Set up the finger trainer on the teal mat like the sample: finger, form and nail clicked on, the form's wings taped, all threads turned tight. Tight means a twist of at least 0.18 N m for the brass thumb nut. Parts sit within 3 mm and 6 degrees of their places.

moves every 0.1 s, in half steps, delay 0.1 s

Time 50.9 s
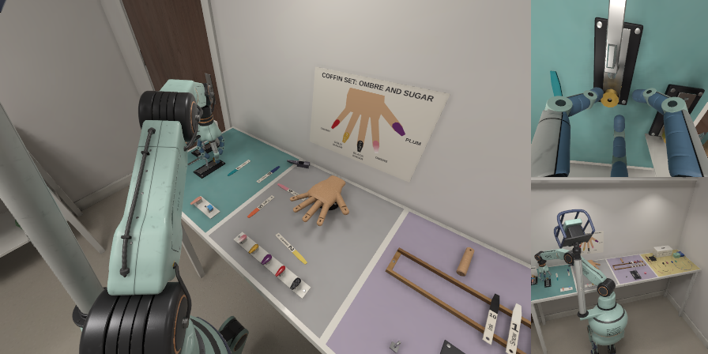C542 R437641446500600500458500591047t500465648i526515647m474515647e446557363

R485500484t500508499
R521500480t500503500
R550500488t500499500
R551500521
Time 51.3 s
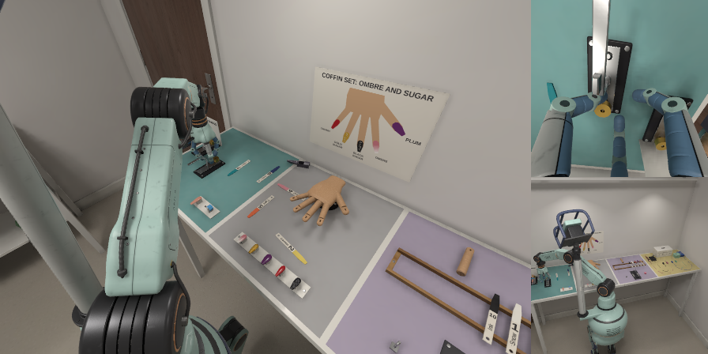C542 R437641444500600500459500591043t500472647i526515647m474515647e448553361

R533500546
R508502537
R486502509
R477498485
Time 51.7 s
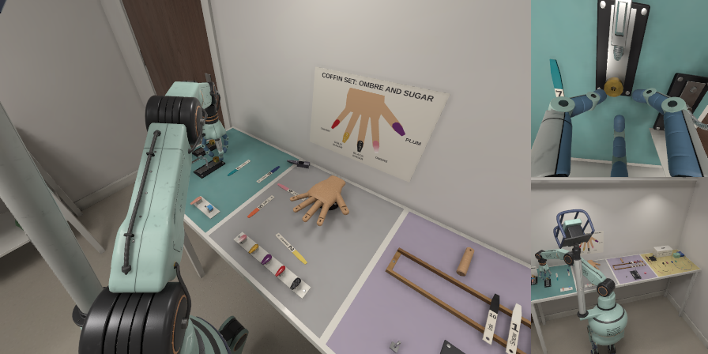C542 R443642450500600500459500591044t500470647i526515647m474515647e449561365

R473500474
R463500484
R458500497t500506499
R466500495t500508498
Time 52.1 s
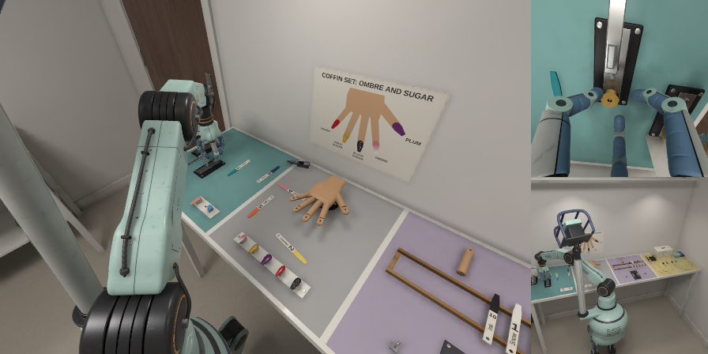C542 R437641447500600500458500591048t500464648i526515647m474515647e446557363

R485500484t500509498
R521498480t500503499
R548498488t500499501
R551500519t500498501
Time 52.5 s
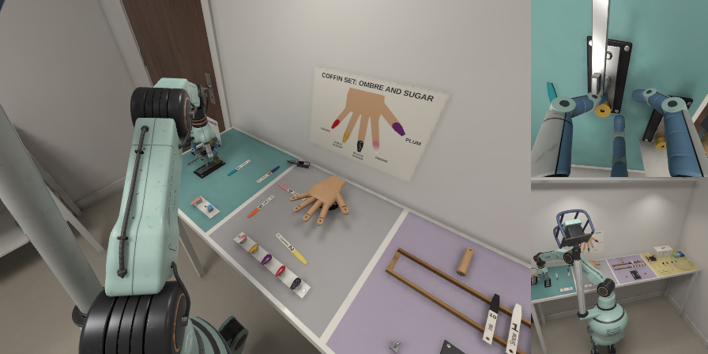C542 R437641444500600500459500591042t500472646i526515647m474515647e448553361

R537502545
R519502537t500499500
hold
hold
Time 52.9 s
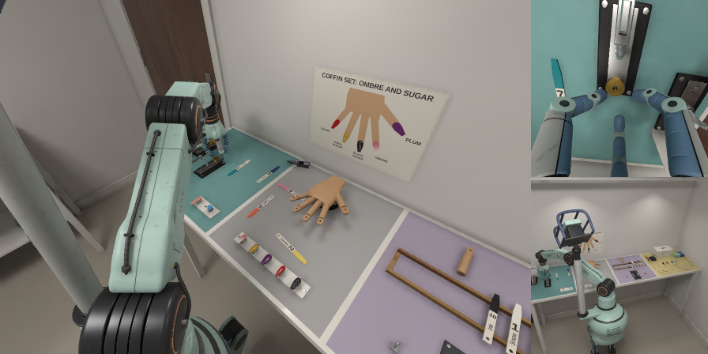C542 R444642450500600500459500591044t500471647i526515647m474515647e449560365

R500500500
hold
hold
R490500500
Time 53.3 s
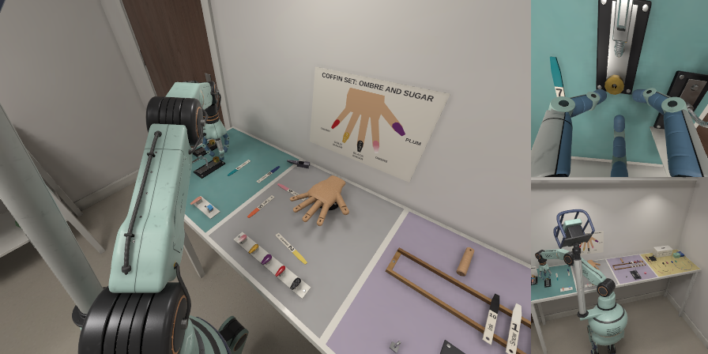C542 R444641450500600500459500591044t500470647i526515647m474515647e449561365

R478500497
R477500485
R473500474
R463500484t500503499
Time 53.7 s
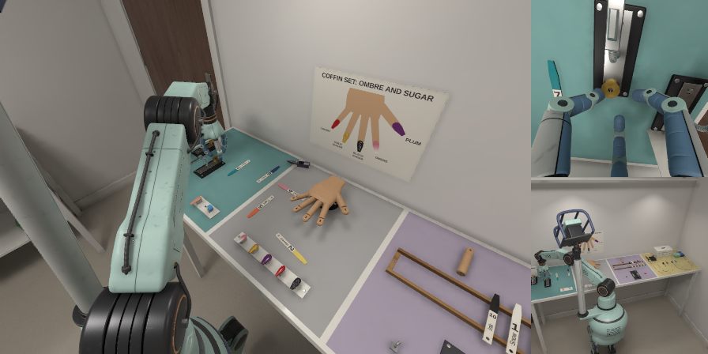C542 R441641448500600500458500591046t500466648i526515647m474515647e448557364

R458502497t500505499
R468500495t500507498
R487500485t500508498
R521498480t500503499
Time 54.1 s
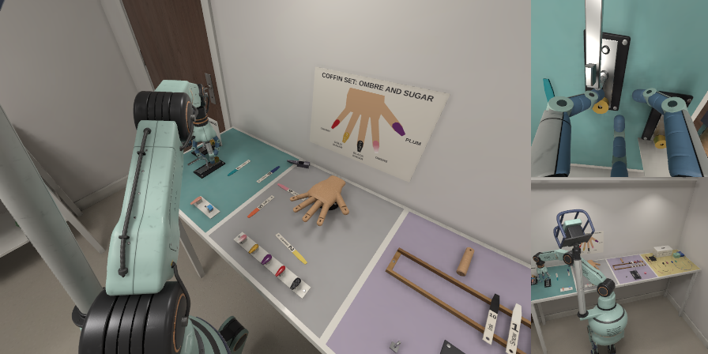C542 R434642446500600500459500591045t500469647i526515647m474515647e445556363

R548500488t500499500
R551500521
R535500546
R508502537
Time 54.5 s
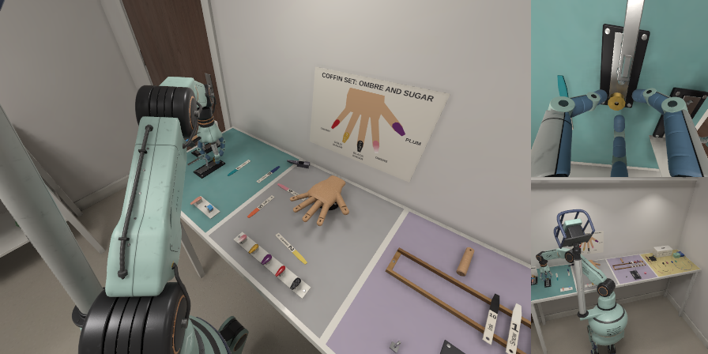C542 R442641445500600500459500591043t500471646i526515647m474515647e449555362

R485502511
R476498487
R473500474t500501500
R461500481
